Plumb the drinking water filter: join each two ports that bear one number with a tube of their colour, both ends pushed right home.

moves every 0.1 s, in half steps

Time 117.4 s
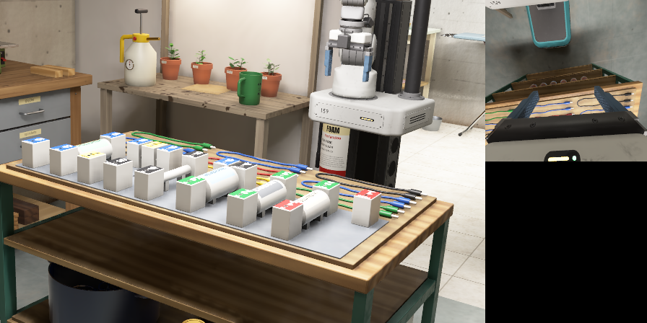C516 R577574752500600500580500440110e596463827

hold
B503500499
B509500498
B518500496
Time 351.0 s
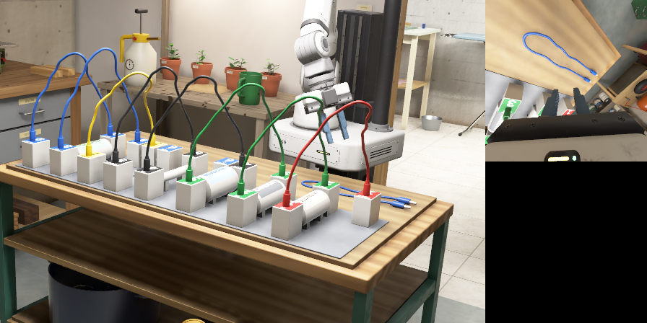C516 R565600667532591473594472519028e558490757

R554520471492464510500
R554522471492466510500
R556524471492466510500
R556524469492464510500
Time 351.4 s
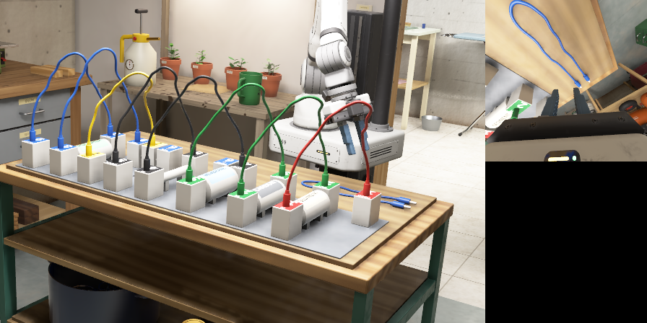C516 R577605660532592477587481545028e562494749

R556526469492464510500
R556528469492466510500
R556530469490466509500
R554534469490464509500
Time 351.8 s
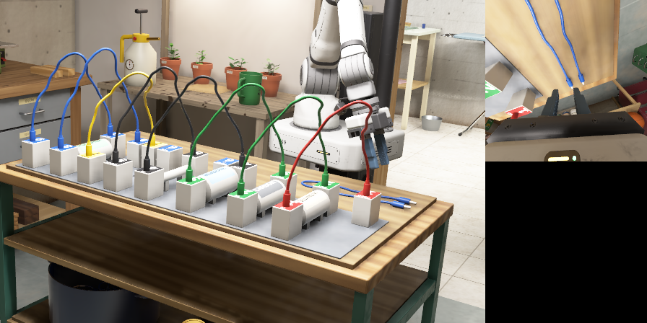C516 R589612654531593479574491567028e567499741

R551542472492464510500
R547546473494468510500
R540546477494474508500
R529542484495480505500
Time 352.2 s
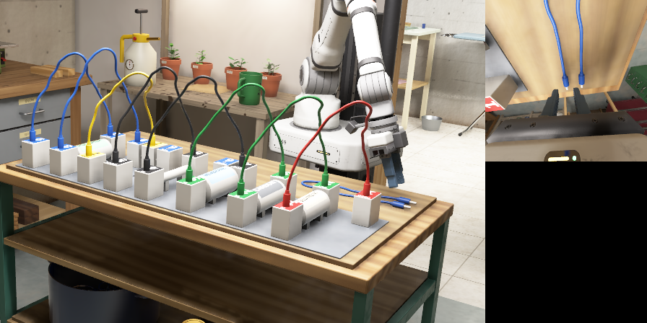C516 R598621649529594482557498582028e573507732

R516528492497488503500
R506516498
hold
hold
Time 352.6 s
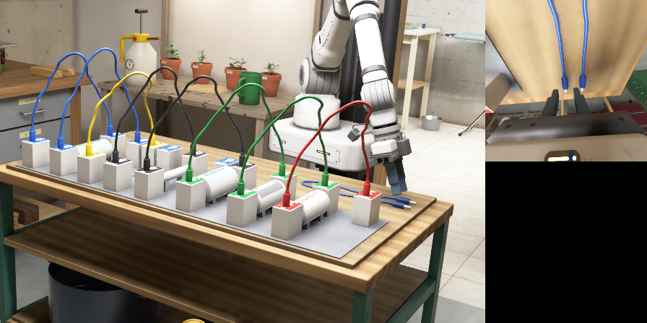C516 R599625648529594482554500584028e574509730

hold
R500500500
hold
R499508498
R499516498
R498530499
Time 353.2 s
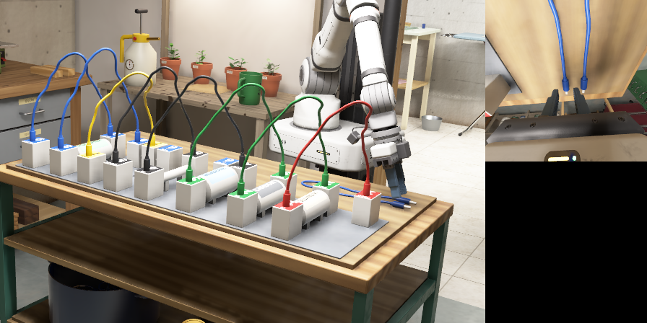C516 R599627648529594482554500584028e574510729

R498540501
R498534501499502498500
R500520500
hold
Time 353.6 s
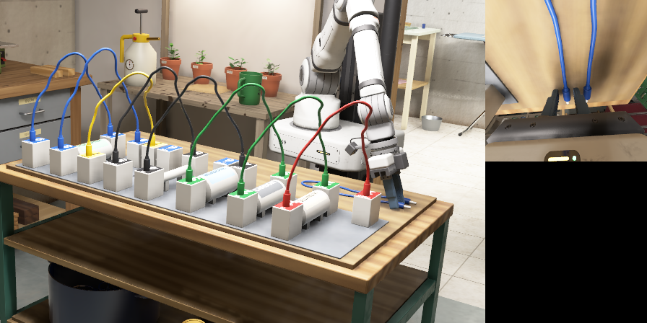C516 R599633648529594481555499583028e574513726

hold
R500502500500500500472
hold
hold
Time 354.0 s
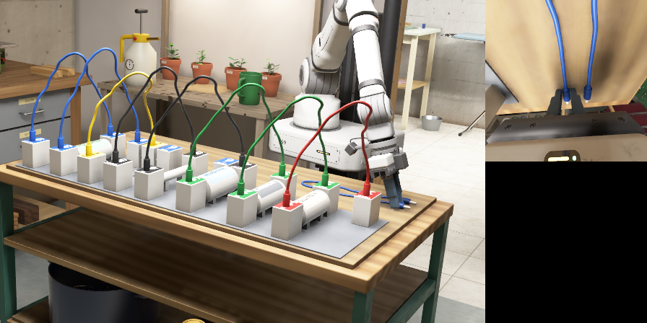C516 R599633648529594481555500583014e574513726

R502502501
hold
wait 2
R502496499
R501486502501498502500
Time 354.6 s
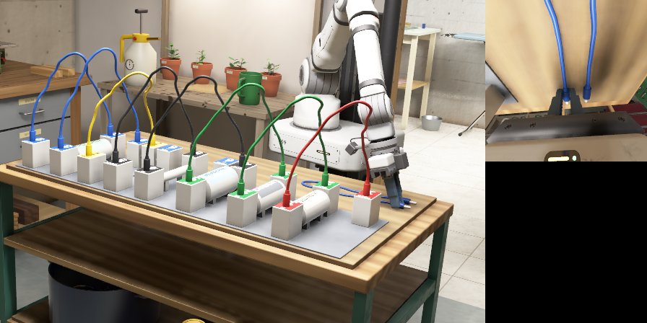C516 R599632648529594481555499584013e574513726

R497466505499496504500
R494446510498492509500
R487434520496486516500
R477432531495482522500
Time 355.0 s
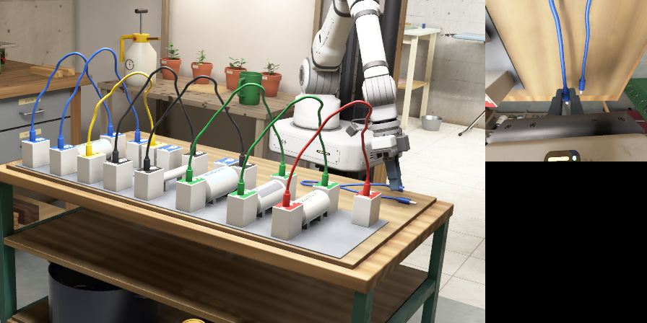C516 R597621651522596481548506588013e574507732

R470436543497480528500
R463440547497478530500
R459446550498478532500
R456448553496480532500
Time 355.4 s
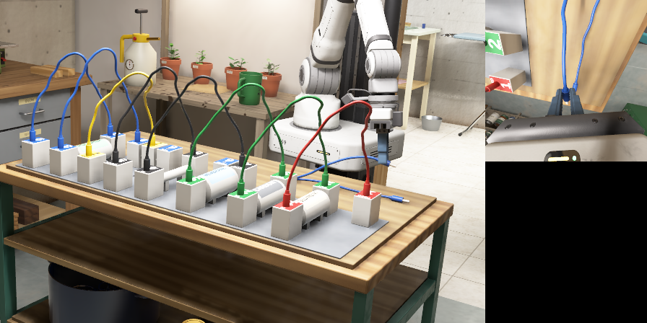C516 R589609661505598481531517594013e574497745

R452450552496482532500
R450452553496482532500
R447454551497482534500
R445456550497484534500
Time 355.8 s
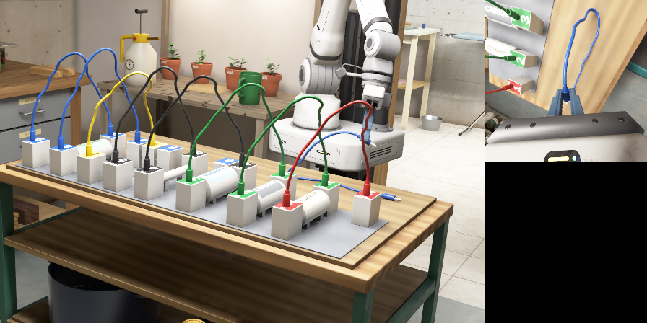C516 R578598672484596476513526596013e573489759

R440458547497486534500
R436458546495486535500
R431460545495486535500
R429462544495488536500
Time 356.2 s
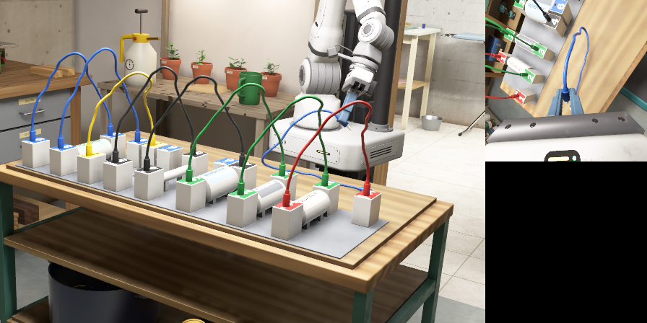C516 R564590681465588469495531595013e571484772

R423466539495490536500
R418468534495490536500
R413472529497492536500
R409478522498494538500
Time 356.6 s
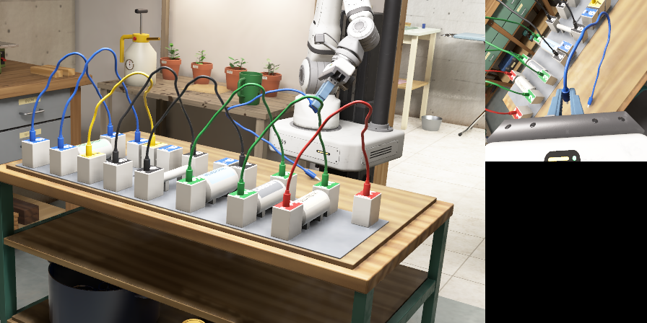C516 R546583688445575463481531593013e568482782

R402486511500494539500
R400492504502494539500
R397502492503494536500
R397510479503492536500
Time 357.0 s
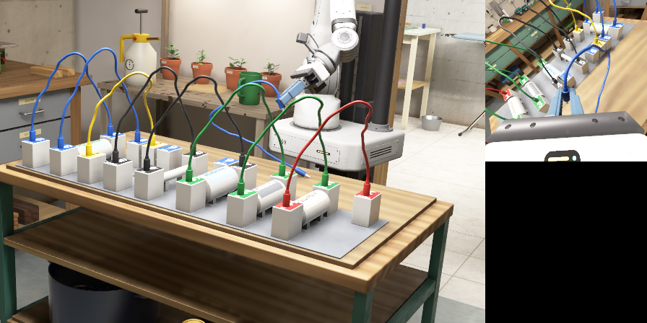C516 R524583688429559461468523592013e566482779

R402522466505490536500
R408530456507488533500
R413538446508484529500
R420546440507480527500
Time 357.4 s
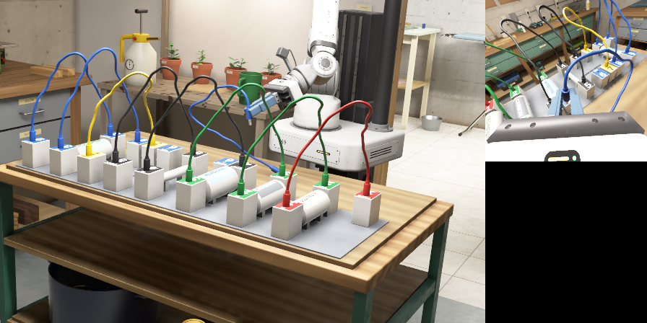C516 R505589678422544455455510589013e560488762

R432554437504478524500
R444562438505476519500
R460562451504480514500
R475556467502484508500
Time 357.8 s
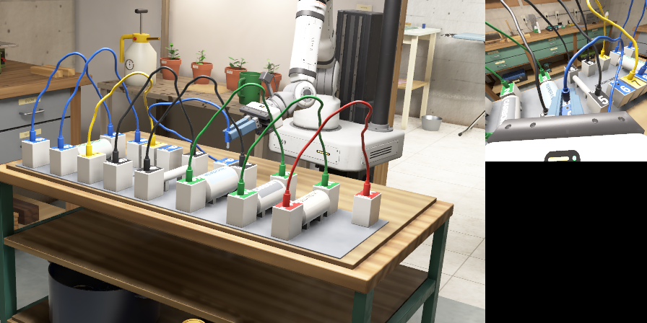C516 R495602666425536445441502581013e552498744

R490538484
R497520495501498502500
R500506500501500502500
R500502500
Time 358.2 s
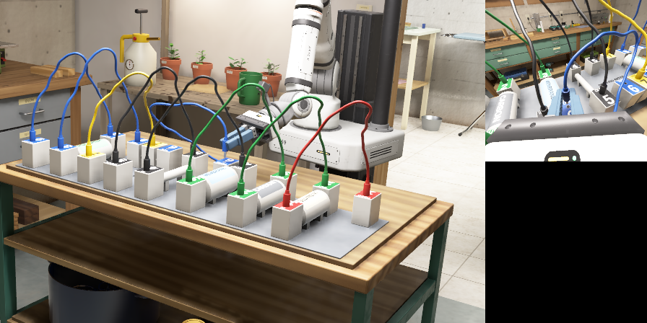C516 R494606665426535443439500579013e549502739

R500500500
hold
hold
hold
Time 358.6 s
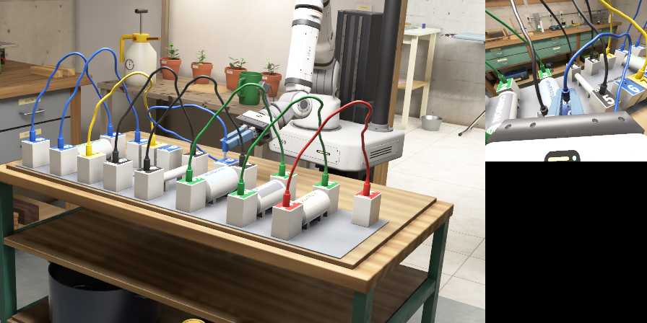C516 R494606665426535443439500579013e549502739

hold
hold
hold
hold
R500506500502500499500
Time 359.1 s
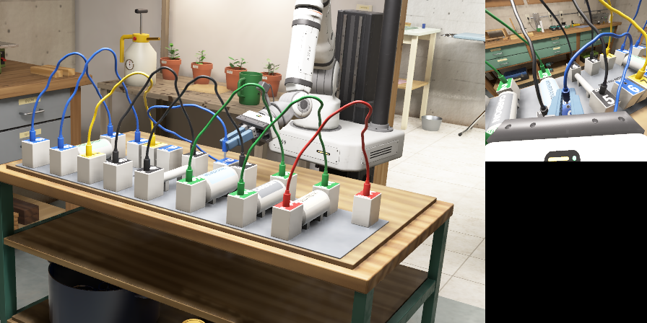C516 R494606665426535443439500579013e549502739

R501512502504500499500
R501516502
R500518500
R500520500
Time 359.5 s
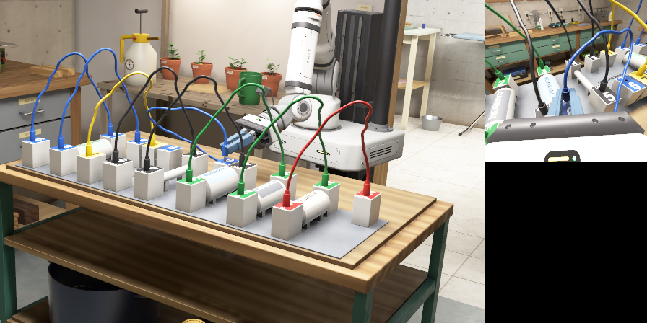C516 R494609665426536444439499579013e549504737

R500522500
R500526500501500498500
R500532500505500495500
R500532500506500492500
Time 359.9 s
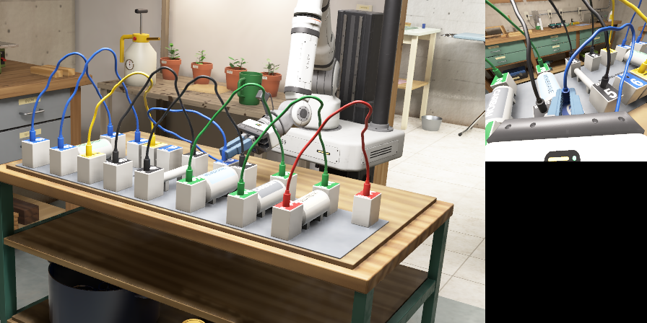C516 R494611665425535444440499580013e548506735

R500540500
R500540500508498492500
R500536500
R500514500505500495500
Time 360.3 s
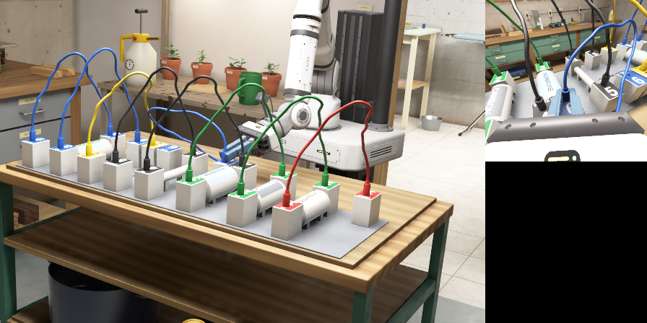C516 R494613665426535443439500579013e548507734

R500498500501500498500
R500496500502500499500
hold
hold
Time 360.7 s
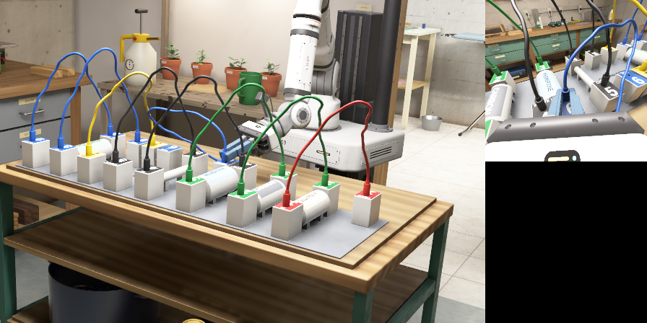C516 R494613665426536444439499579013e548506735

R500496500500500500515
hold
hold
hold
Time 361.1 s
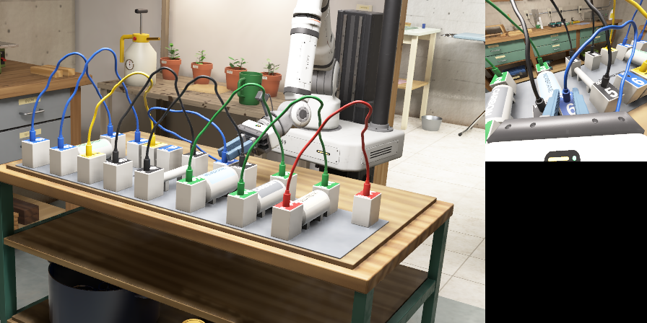C516 R494612665426536444439500579028e548506735

hold
hold
R502500501
R505498505
R511494510
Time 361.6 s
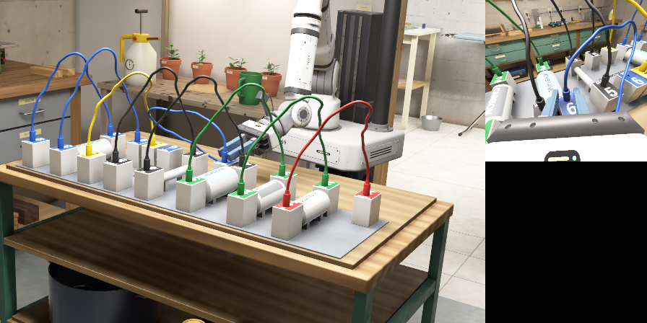C516 R495612665426536444439499579028e548506735

R524488519502502499500
R532482529504504501500
R529484532513510503500
R518488530519516501500
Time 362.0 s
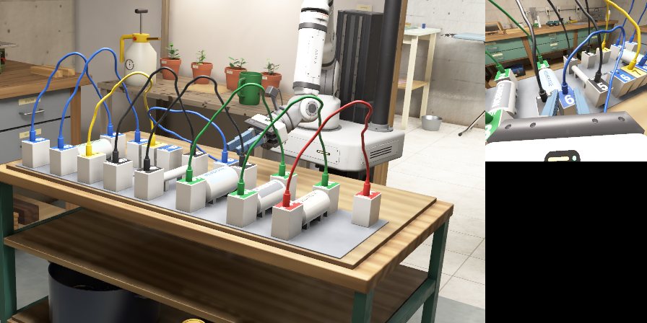C516 R500609671423538448442495581028e553502739

R510496529524520498500
R503500528526522495500
R499502527526522489500
R497504530525522485500
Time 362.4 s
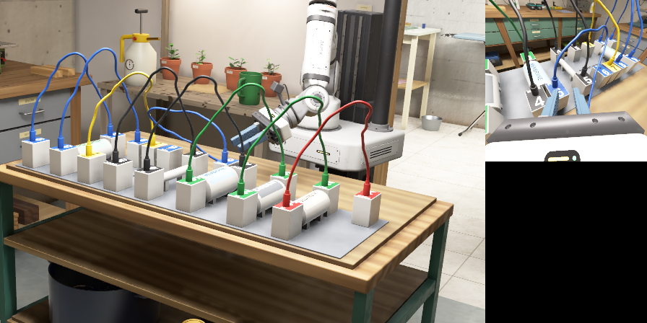C516 R501609677419548468455481587028e556499742

R497504530522522482500
R497506528519522478500
R496508526516520475500
R498508525515518471500
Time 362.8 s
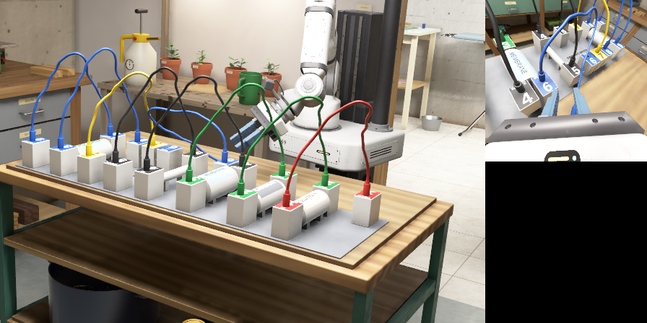C516 R500610682424564488465474590028e555498744

R500508525513518470500
R500508525510516468500
R500510523506514467500
R499510521503512466500
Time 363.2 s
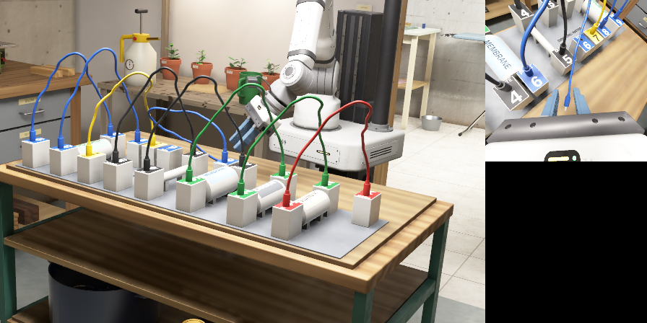C516 R500612687440580502470475592028e552496747

R501512518501512465500
R502512516497510466500
R502512514495510466500
R502514514493510465500
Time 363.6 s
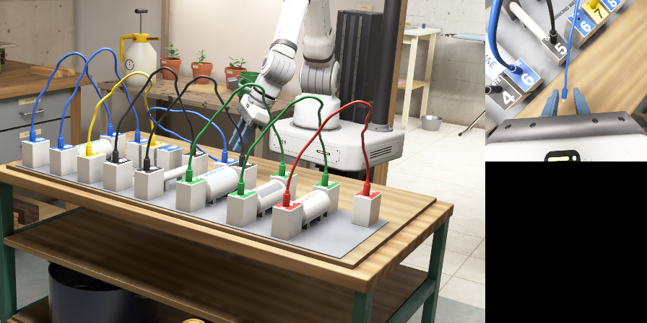C516 R500614691462592505472483594028e547495751

R503516510491508465500
R504518507489506468500
R505522503489504474500
R502524501491504482500
